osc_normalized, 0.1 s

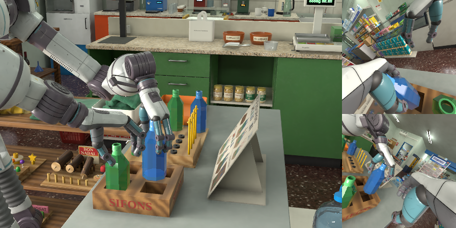R 481 -446 255, 30 10 -95, 89 32 32, 49, tips 22 23 153, 30 93 154, 6 93 154. L 571 -273 215, 0 0 -100, -51 86 0, 66, tips 22 -15 153, 34 -101 155, 10 -102 155. Camera 538 -1571 743, 6 95 -32, 100 -6 1

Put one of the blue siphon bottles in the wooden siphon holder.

[0.000, 0.000, 0.000, 0.000, 0.000, 0.000, 0.17, 0.000, 0.000, 0.000, 0.000, 0.000, 0.000, 0.000, 0.000, 0.000, -0.003, -0.006, -0.039, 0.000, 0.000, 0.000, 0.14, 0.000, 0.000, 0.000, 0.000, 0.000, 0.000, 0.000, 0.000, 0.000]
